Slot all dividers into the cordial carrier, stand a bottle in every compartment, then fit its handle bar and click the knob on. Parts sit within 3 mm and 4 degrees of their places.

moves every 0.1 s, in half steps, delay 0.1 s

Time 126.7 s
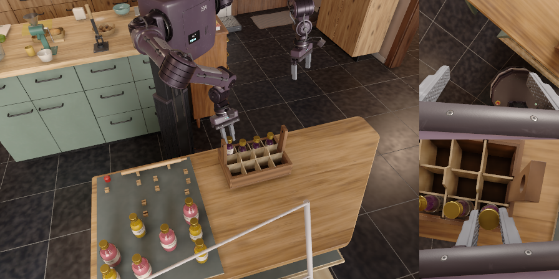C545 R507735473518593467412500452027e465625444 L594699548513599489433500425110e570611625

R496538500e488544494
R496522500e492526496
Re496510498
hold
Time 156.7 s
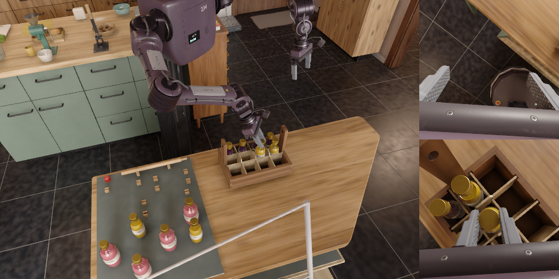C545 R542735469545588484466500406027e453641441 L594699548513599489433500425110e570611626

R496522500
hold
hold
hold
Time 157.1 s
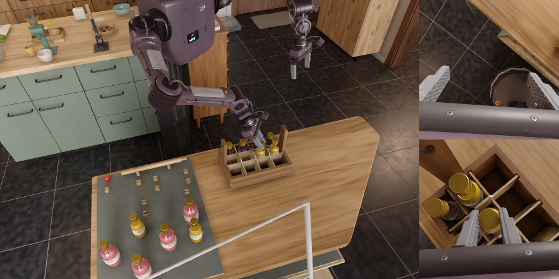C545 R543737470547587483466500406027e454642441 L594699549513598489433500425110e570611625

R494504500
R492482500
R494460500
R496442502
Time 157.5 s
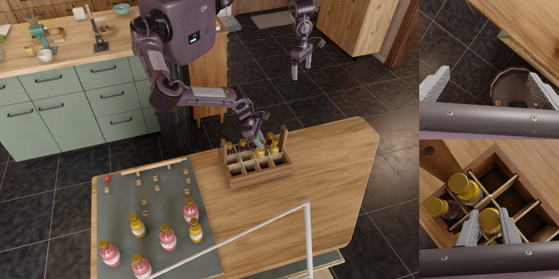C545 R543735469545588484466500406027e454642441 L595700548512599489433500425110e570611625

R494440504
R496444502
R498448500
R498456500
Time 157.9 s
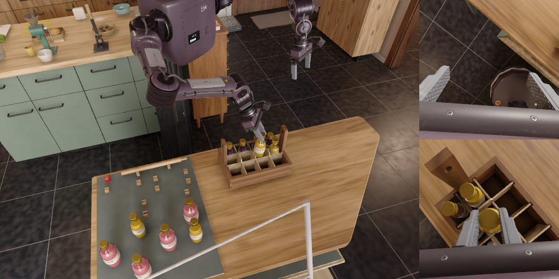C545 R542723470545588484466500406027e452637439 L594699548513599489433500425110e570611626

R498472498
hold
R498496500
hold
R498500500
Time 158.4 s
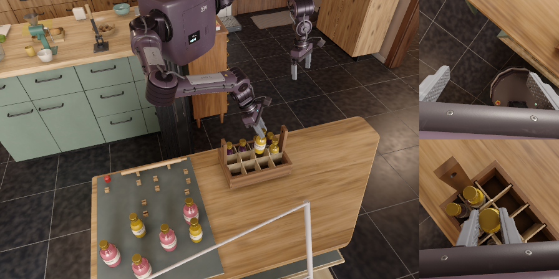C545 R542718469545588484466500406027e452634439 L594699548513599489433500425110e570611626

R498512502500500502500
R496524504
R496518504
hold
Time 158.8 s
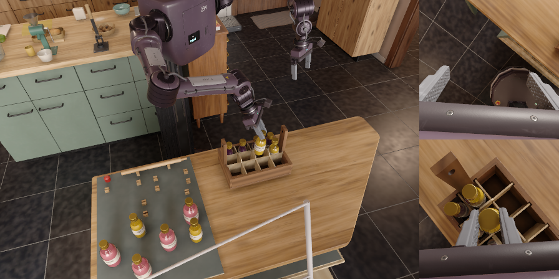C545 R542722470544588484466500406027e453636439 L594699548513599489433500425110e570611626

hold
R494512500
R494528500
R492546500500500502500
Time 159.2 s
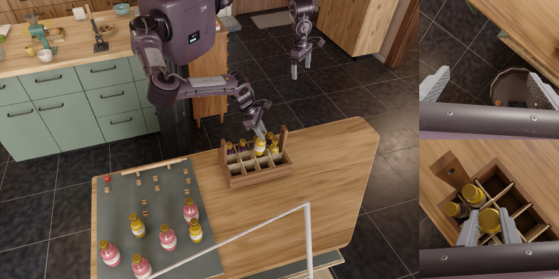C545 R543723470545588484466500406027e453636439 L594699548513599489433500425110e570611626

R488566502
R484584505e516528511
R480592509
R498550502
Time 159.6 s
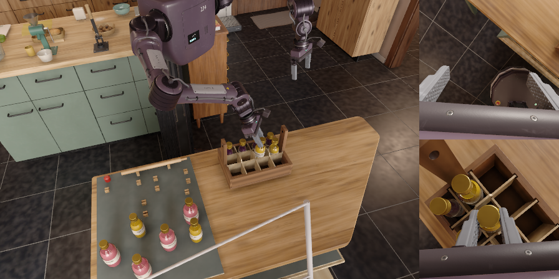C545 R542735470544589484466499406027e454640441 L594700548513599489433500425110e570611625

R492536502
R488526504
hold
hold
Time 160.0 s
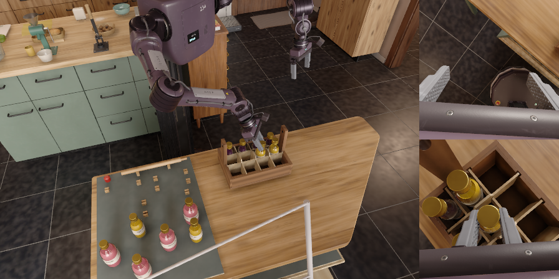C545 R542739470546587482466499406027e455643442 L593699549513598488433500425110e570611626

hold
R494506500
R492484502
R494462502
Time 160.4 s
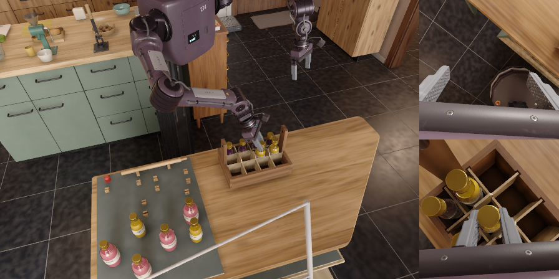C545 R542739470544588484466500406027e455643442 L594700548513599489433500425110e570611625

R496442504
R494442504
R496444502
R498450502502500500500
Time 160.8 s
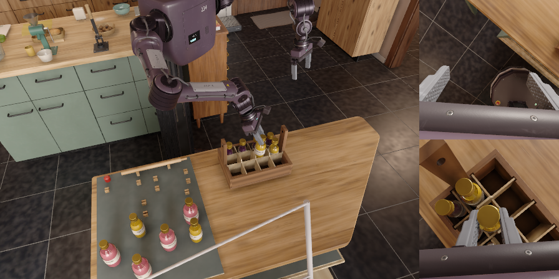C545 R542728470544588484466499406027e454639440 L594699548513599489433500425110e570611626

R498456502
R498472500
hold
hold
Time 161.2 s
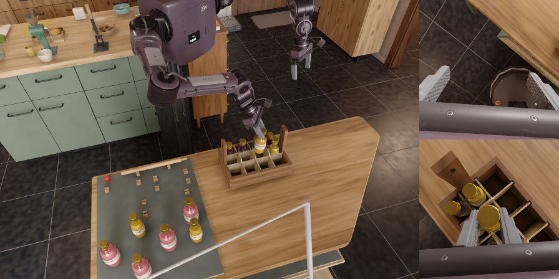C545 R542721470543589485466500406027e453636439 L594699548513599489433500425110e570611626

hold
R496482500500500498500
R496466500498500496500
R496466500496500490500
R496476502496500488500
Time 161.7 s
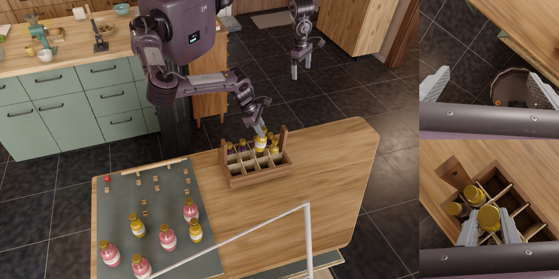C545 R542717470545588484466500406027e452634439 L594699548513599489433500425110e570611626

R494494500496500490500
R496510500498500494500
R496518500
R496514500500500498500
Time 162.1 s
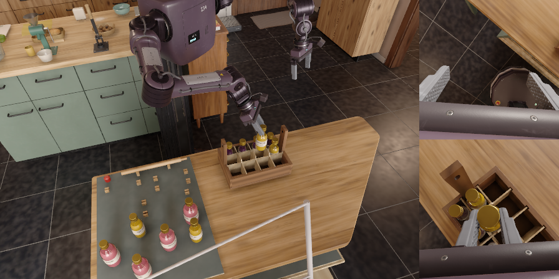C545 R542716470551584482466500406027e449635438 L594699548513599489433500425110e570611626

R496506500
R496500500
hold
hold
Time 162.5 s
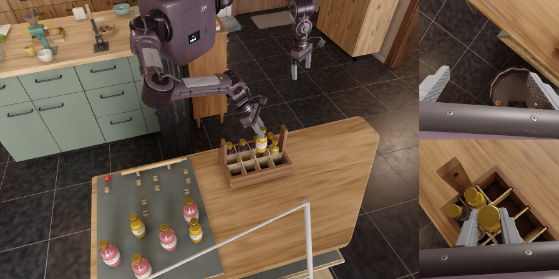C545 R542719470551584482466500406027e449636438 L594699548513599489433500425110e570611626

R496512500e506502504
R496528500e508508506
R496538500e506516506
R496542502e506520506
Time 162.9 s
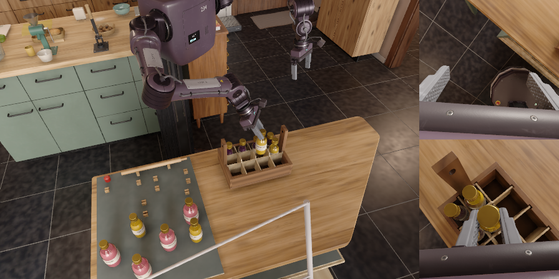C545 R542723470551584481466500406027e449637438 L594699548513599489433500425110e570611626

R496548502e506522506
R496552500e508524508
R496548500e508522508
R496540500
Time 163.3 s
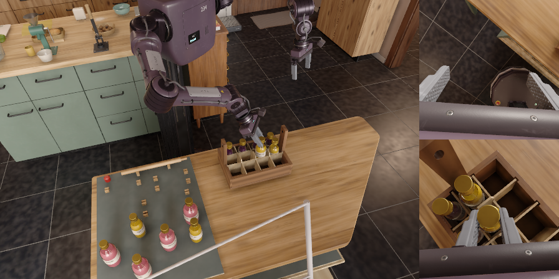C545 R542736470551584482466500406027e451643440 L594699548513599489433500425110e570611626

R496522500
hold
hold
R496498500500500500515
hold
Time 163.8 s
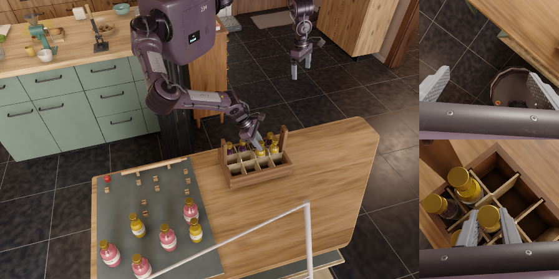C545 R542739470551584482466500406027e451644441 L594699548513599489433500425110e570611626

R498498500
hold
hold
hold
R496494500
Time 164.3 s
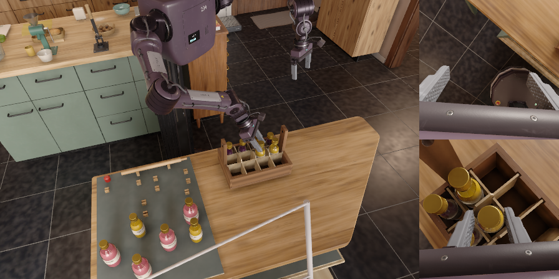C545 R542739470551584482466500406042e451644441 L594699548513599489433500425110e570611626

R496470500
R496446498
R494436494500502500500
R488438486500504500500
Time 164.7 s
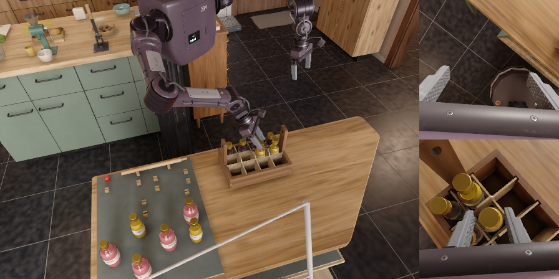C545 R542733470551584482466500406042e450641440 L594699548513599489433500425110e570611626

R467460461502512500500
R446484434502520502500
R433496418500526502500e437484486
R427500412500528500500e434484492
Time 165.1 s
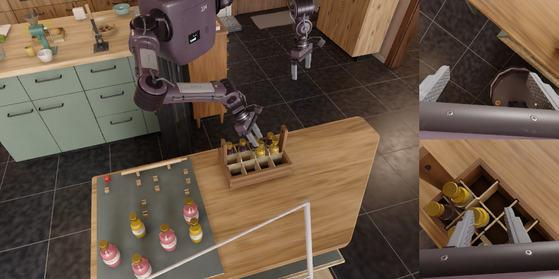C545 R535724462549584478458500409042e441637437 L594699548513599489433500425110e570611626

R427500410500528500500e430486494
R427500412500526500500
R427500414500526502500
R425502417500528502500
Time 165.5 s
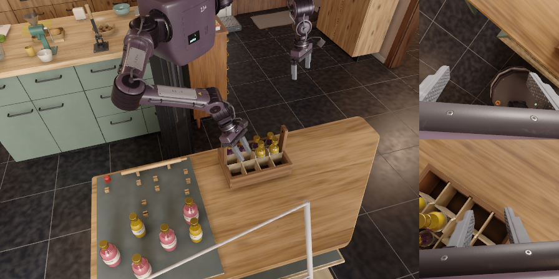C545 R518724440542585467438500421042e421633436 L594699548513599489433500425110e570611626

R423500419500528500500
R417500421500528500500
R413500425500528502500
R412500431500528502500
